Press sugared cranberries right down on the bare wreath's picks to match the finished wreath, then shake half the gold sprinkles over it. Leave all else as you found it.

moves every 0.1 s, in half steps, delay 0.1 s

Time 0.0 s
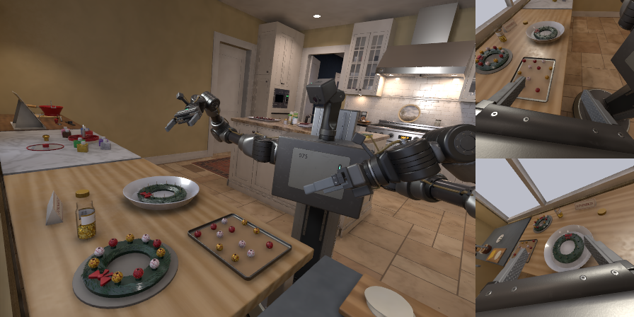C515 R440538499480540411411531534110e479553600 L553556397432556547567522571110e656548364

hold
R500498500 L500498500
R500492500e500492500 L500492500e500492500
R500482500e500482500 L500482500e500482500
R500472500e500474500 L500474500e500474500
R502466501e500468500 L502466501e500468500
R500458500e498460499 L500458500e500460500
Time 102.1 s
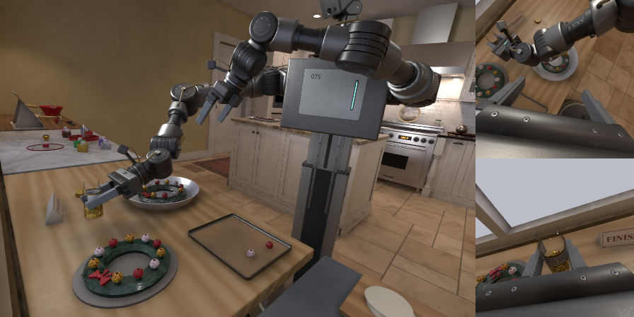C515 R408575393434534433431509572041e447509491 L478523440452585523544501590110e569468405

R541494550473516477500
R541492550473518475500
R541492548475518475500
R541490548473516477500
R541494550473516477500
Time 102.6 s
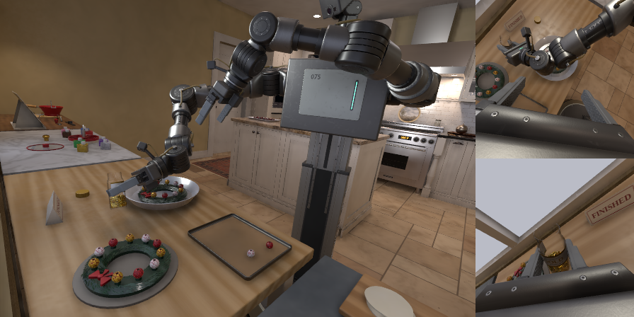C515 R417573405431533435448540576042e445511502 L478523440452585523544501590110e569468405

R540494547473518477500e498506521
R538494547474518477500
R537492544474518477500
R535494542475516475500
R534496539473516477500
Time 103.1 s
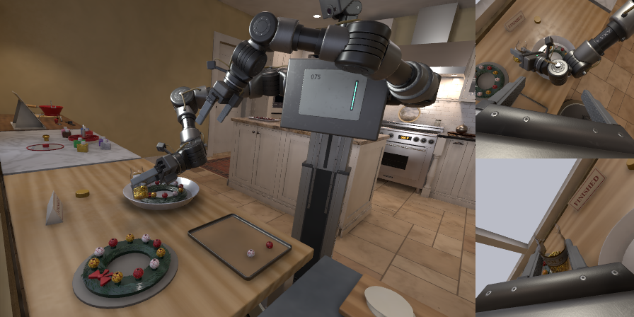C515 R428571417429533438471566569042e444513508 L478523440452585523544500590110e569468405

R532496538473516477500
R531496538472516478500e516542502
R527496530475514482500e520552510
R525498525479512483500e524558520
R521498523479512483500e537578544
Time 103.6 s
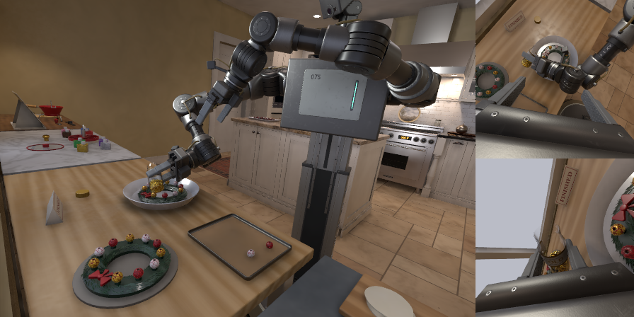C515 R436570427428534440495584554042e447521511 L478523440452585523544500590110e569468405

R522496526475514482500e552598565
R523496530471516480500e563602569
R522494532469516480500e565588559
R523496530471516480500e566578551
R523498528472516478500e567570543
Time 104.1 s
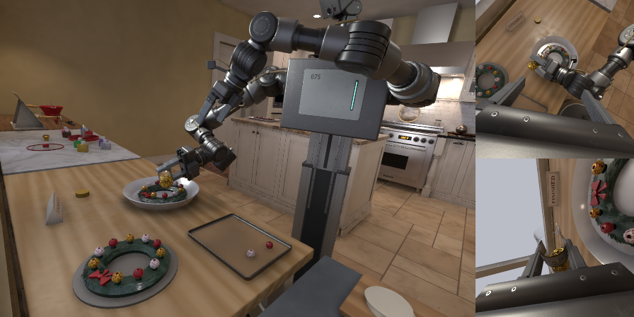C515 R442569434426534441517593533042e459542525 L478523440452585523544501590110e569468405

R523498528472516478500e564560535
R522498526470516478500e561552532
R519500522470516478500e560546528
R515504517470516478500e558540527
R512508513471514480500e552534527
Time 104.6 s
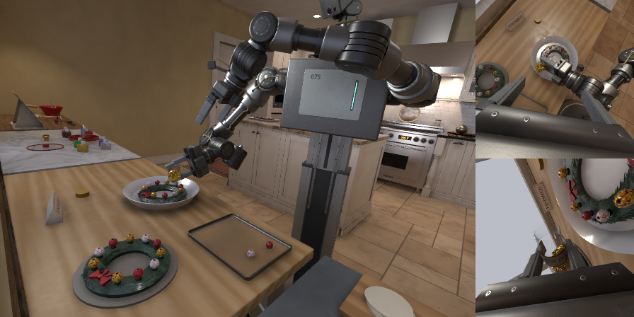C515 R447569441425535443538592506042e475557534 L478523440452585523544500590110e569468405

R506512507471514480500e543524523
R503514503472512478500e536520518
R500512500475510482500e530516516
R502512501480508486500e529514513
R502508501487506490500e525510508
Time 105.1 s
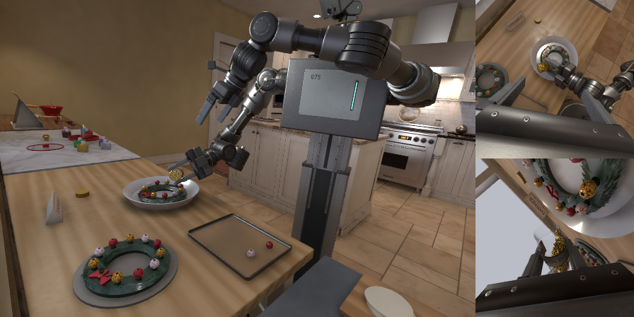C515 R448572443425534444554582478041e486564540 L478523440452585523544500590110e569468405

R502504501492504493500e518508505
R501500498495502496500
hold
hold
hold
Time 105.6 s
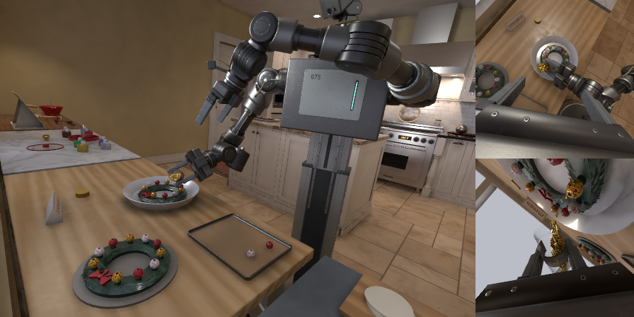C515 R448573442425535444557576470042e489565541 L478523440452585523544501590110e569468405

hold
hold
hold
hold
hold
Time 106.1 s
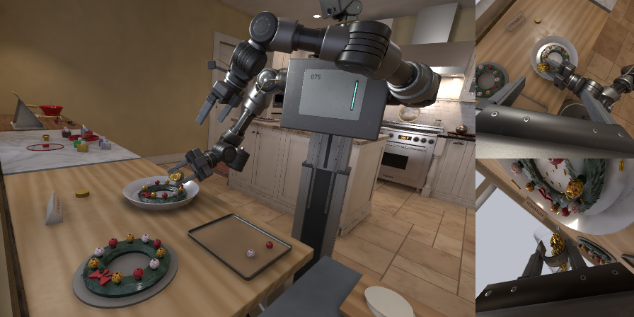C515 R448573442425535444557577471041e489565541 L478523440452585523544501590110e569468405

hold
hold
hold
hold
hold
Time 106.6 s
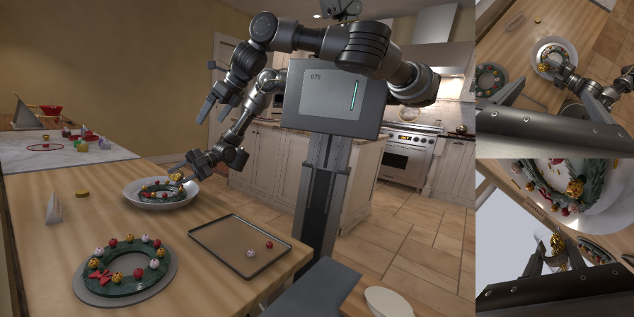C515 R448573442425535444557577471041e489565541 L478523440452585523544501590110e569468405

hold
hold
R499510547513494510500
R498518583523490518500
R489504556516492513500
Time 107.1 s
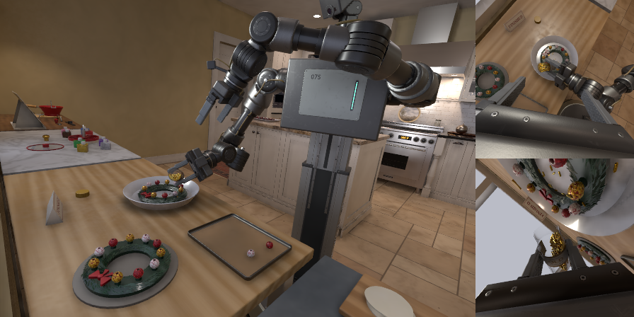C515 R448574445425535444556579474041e489564544 L478523440452585523544500590110e569468405

R474486511
R449494532
R432512570
R428504532
R432486465
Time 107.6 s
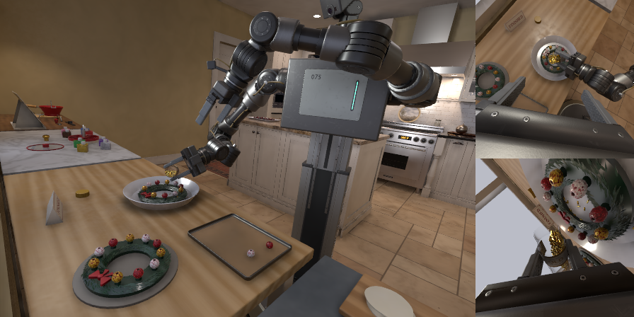C515 R439575459425535444552584482041e477550560 L478523439452585523544500590110e569468405

R433494468
R436512499500500500500
R452504462e470482473
R471486403
R485494417
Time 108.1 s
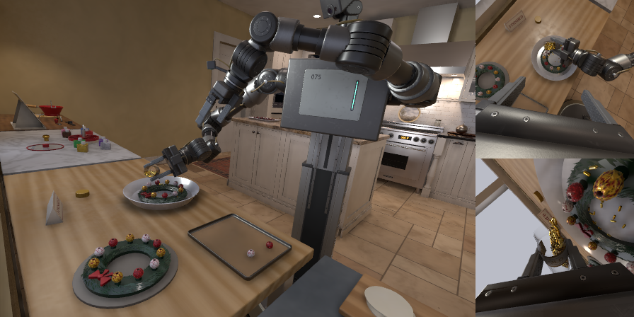C515 R423575453425534444552584481042e466541556 L478523440452585523544500590110e569468405

R497510463501500498500
R522504444
R544486403498500499500
R557494436
R560510500
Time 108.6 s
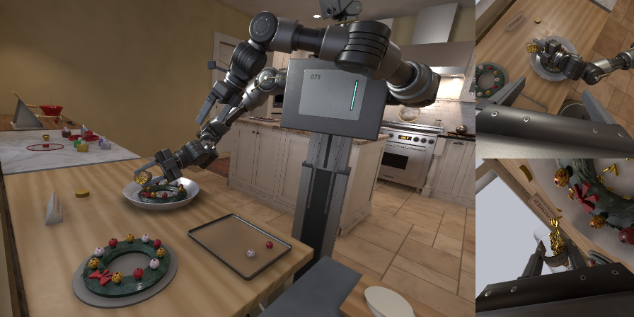C515 R424574433425534444552583481042e469552538 L478523441452585523544501590110e569468405

R570504497
R576486465
R571494506498502499500e547536478
R558512572
R549504566
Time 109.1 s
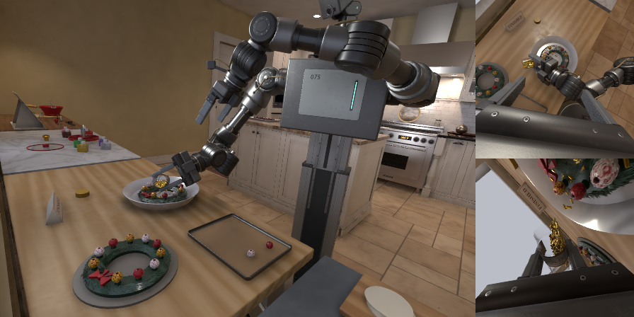C515 R442573430425535444553583480042e481562530 L478523440452585523544501590110e569468405

R541486522e559536503
R522488509e547528501
R506504524e514504529
R497506525e494492532
R497504514
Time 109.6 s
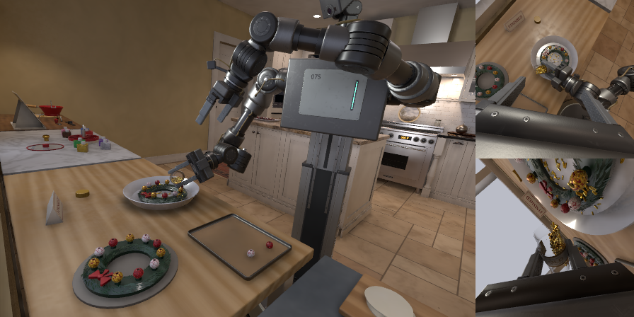C515 R450573440425535444553583480041e489566538 L478523440452585523544500590110e569468405

hold
hold
hold
hold
hold
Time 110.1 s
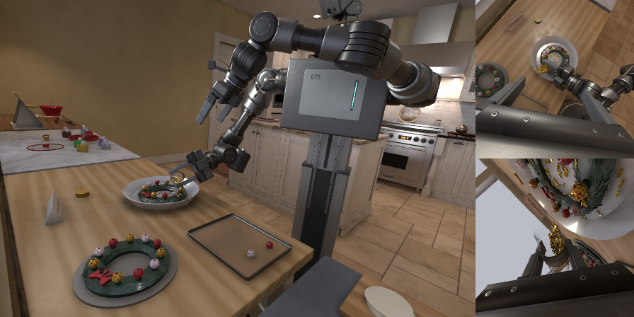C515 R449574442425534444553583480041e489565540 L478523440452585523544500590110e569468405

hold
hold
hold
hold
R498500499
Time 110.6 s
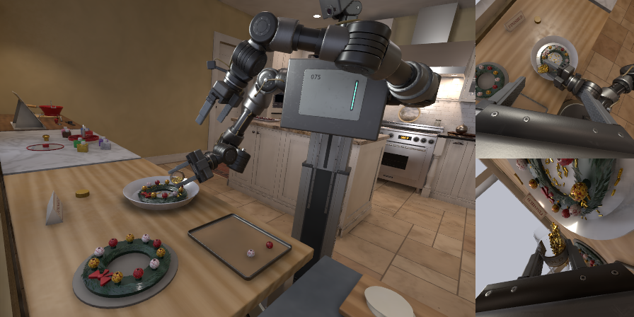C515 R449574442425534444553583480041e489565539 L478523440452585523544501590110e569468405

R488506498498500499500
R475508486497502497500
R468494438
R463480402498500499500
R451494449498500499500
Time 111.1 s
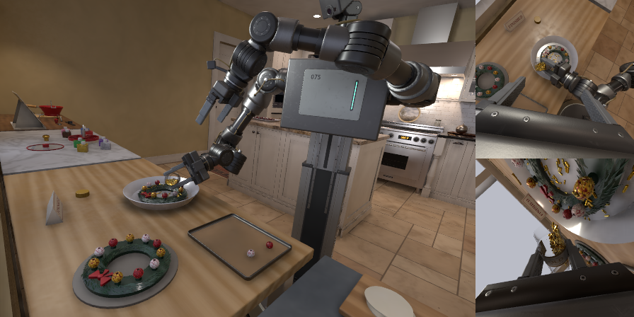C515 R445574437425534444553582478041e486564536 L478523440452585523544501590110e569468405

R440512517
R437504512
R441484475
R441494507e457462522
R444514566501500498500
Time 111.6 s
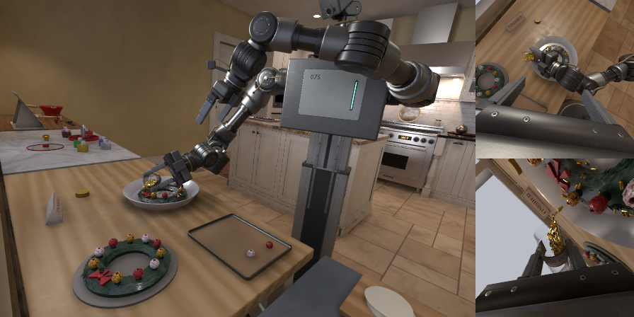C515 R431573430425534444554581477041e477559532 L478523441452585523544501590110e569468405

R456504558
R471482519
R481494548
R490514599500500500500
R508504574
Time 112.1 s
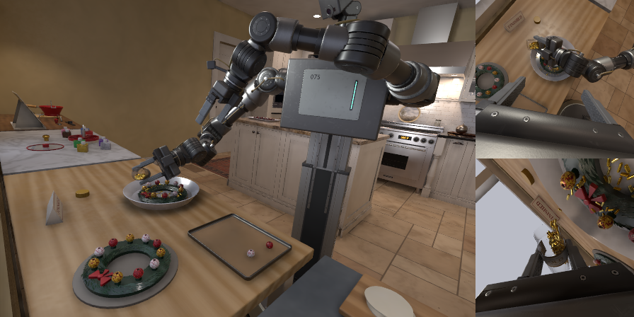C515 R420573441425535444554581477041e469549545 L478523441452585523544501590110e569468405

R524482522
R534494539498502499500
R540516580
R552506548
R563484488e541554477
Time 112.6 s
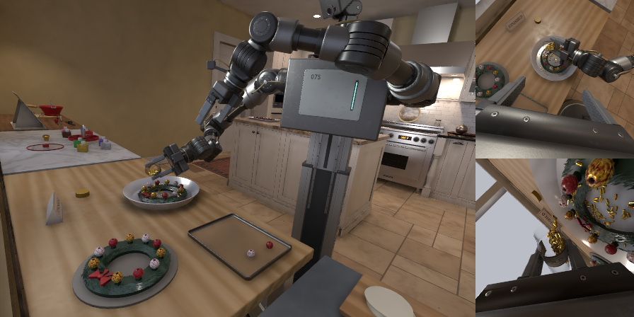C515 R426574457425535444555580477041e471543561 L478523440452585523544500590110e569468405

R563494492
R558514529
R557506492
R556484432
R547492439498502499500
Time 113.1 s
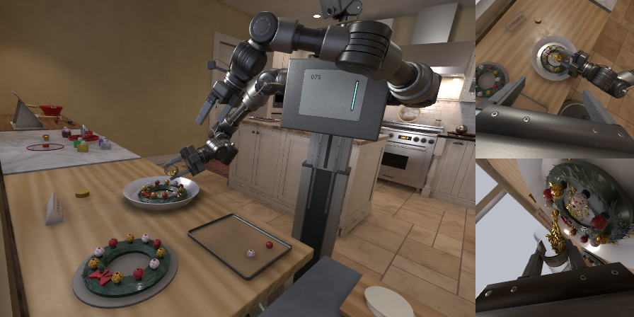C515 R441574459425534444554581477041e482553561 L478523440452585523544500590110e569468405

R533514481
R520506454
R512484404e526542388
R505486427
R502502490
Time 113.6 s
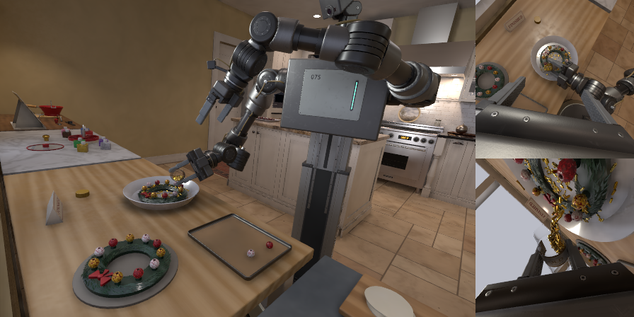C515 R449573443424534444554580475041e495568541 L478523441452585523544501590110e569468405

R500508522
R499502519
R500500506
hold
hold
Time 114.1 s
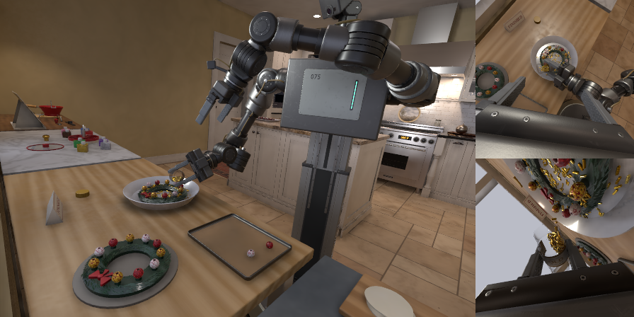C515 R449573443425534444555580475041e494568541 L478523441452585523544501590110e569468405

hold
hold
hold
hold
hold
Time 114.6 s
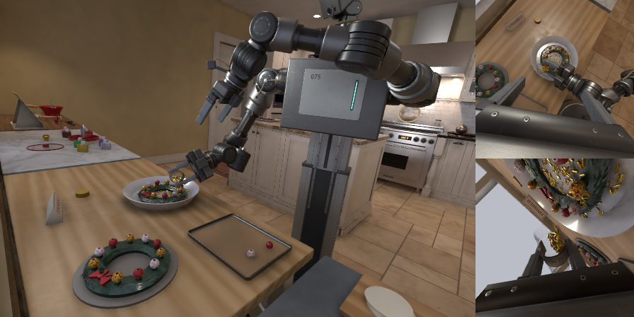C515 R449573442425534444555580475041e494568541 L478523440452585523544501590110e569468405

hold
hold
R491508563507496505500
R476514611513494510500
R455500577510494508500
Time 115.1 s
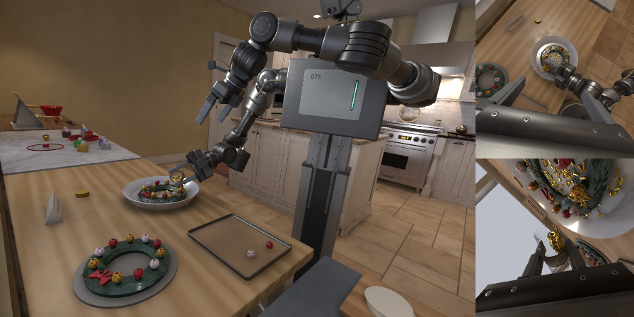C515 R448574446425534444554581477041e493566545 L478523440452585523544500590110e569468405

R430484514
R405496508
R392512525
R410504467e431448480
R440486389499500497500e465518403
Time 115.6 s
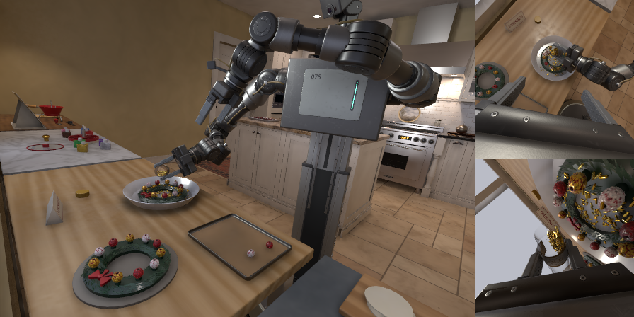C515 R429575457425534444551584482041e473546561 L478523439452585523544500590110e569468405

R477492388e493542401
R509510433499500497500
R553502424
R585484398
R603492456
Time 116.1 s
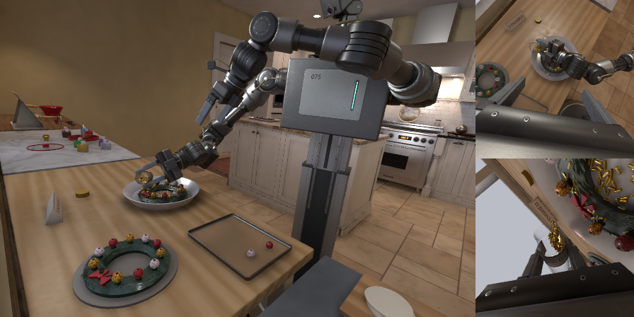C515 R425575436425534444552583481041e472553541 L478523440452585523544500590110e569468405

R601512543
R589506564498502499500
R572486536
R540490524
R512504530e502496529
